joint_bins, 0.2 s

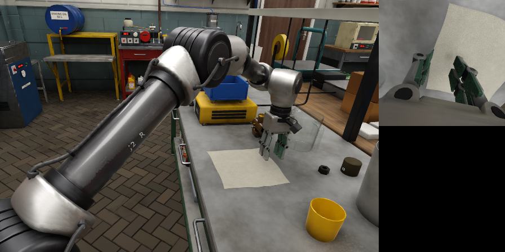R joints 47 54 59 0 68 -50, 702 -666 911, -1 0 -100, -4 100 0, 44. Camera 28 -267 1347, 89 -14 -43, -14 -99 3

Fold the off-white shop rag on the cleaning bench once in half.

128 134 128 128 122 128 100
